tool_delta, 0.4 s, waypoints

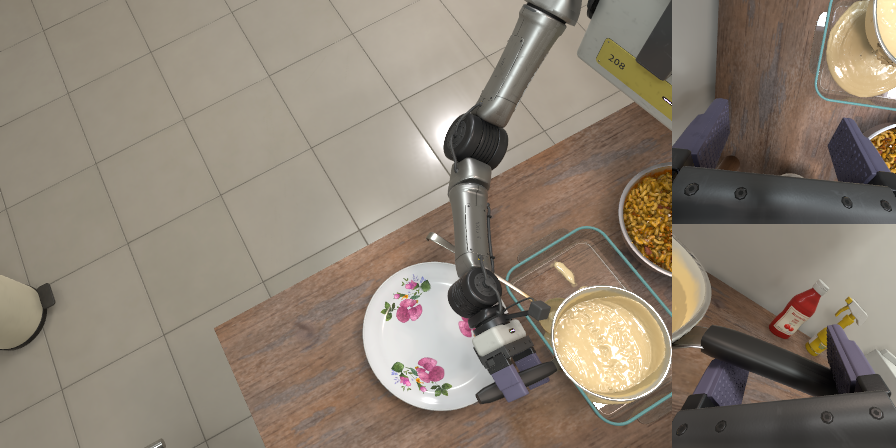R 204 1002 86, 41 3 -91, -59 -75 -30, 74. L 591 894 80, -25 93 -28, -46 14 88, 94. Camera 1178, -11 93 36, 99 11 0

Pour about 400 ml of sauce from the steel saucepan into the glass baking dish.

R501503501500500506498 L501499500500500500500
